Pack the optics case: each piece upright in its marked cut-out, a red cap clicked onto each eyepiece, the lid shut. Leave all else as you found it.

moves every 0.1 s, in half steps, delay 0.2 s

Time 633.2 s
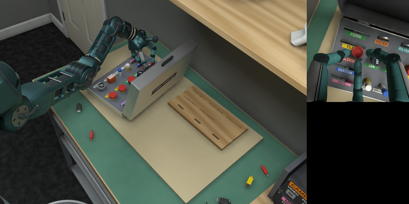C549 R496733520534593484422518440030t500469653i526515652m493504644e435696460

Rm506497496
R500504500m506497495
R500508500m505497495
R500510500m505497495
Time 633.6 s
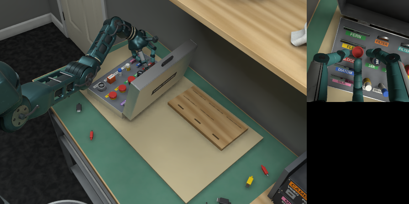C549 R496733520534593485422518440024t500469653i526515652m500500639e435696460

R500510500m505497495
R500510500m505497495
R500510500m505497495
R500508500m505497495
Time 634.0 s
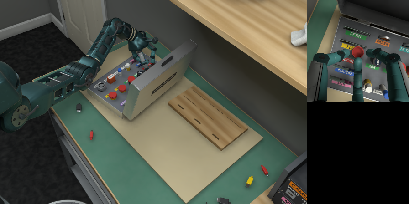C549 R496735520534593484422518440028t500469653i526515652m506497633e435697460

R500506500m505497494
Rm504497494
Rm504498494
Rm504498494
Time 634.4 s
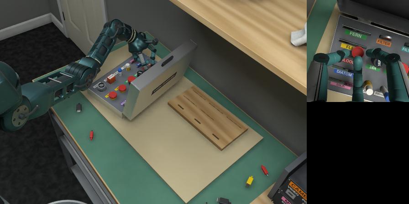C549 R496736520534593484422518440033t500469653i526515652m512493627e435697460

Rm504498494
Rm504498494
R500504500m504498494
R500510500m503498494
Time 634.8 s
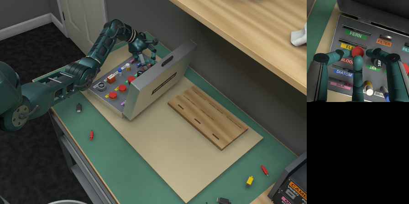C549 R496736520534593484422518440037t500469653i526515652m516491620e435697460

R499514498
R500512500m501500497
R500510500m500500497
R500510500
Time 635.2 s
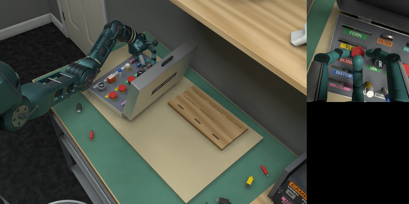C549 R496738520534593484422518440039t500469653i526515652m520489613e434698459

R500510500m500500497
R500510500m500500497
R500508500
R500506500m500500497
